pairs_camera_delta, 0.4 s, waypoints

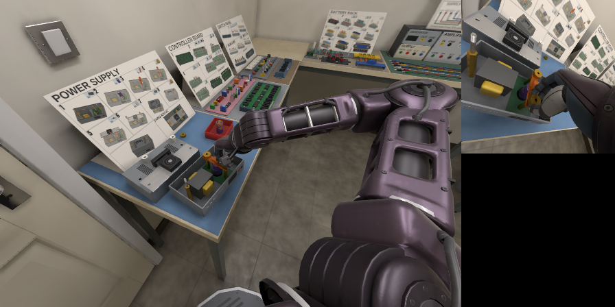R -16 28 529, 1 70 71, -62 -56 56, 17, tips 12 25 104, 20 53 106, 5 55 105, -8 35 48, -18 33 43. Base. Head -31 46. Camera 484, 0 -70 -72

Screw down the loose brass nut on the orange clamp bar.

position x=-1 y=+0 z=+0 rotation rx=+0.1 ry=+37.8 rz=+38.4 grip=-15 thumb thumb_x=+1 thumb_y=+14 thumb_z=-4 index index_x=-2 index_y=-9 index_z=-3 middle middle_x=+0 middle_y=-8 middle_z=-3 ring ring_x=+0 ring_y=+0 ring_z=+0 little little_x=+0 little_y=+1 little_z=+0 | base forward=+0 left=+0 turn_left=+0.0
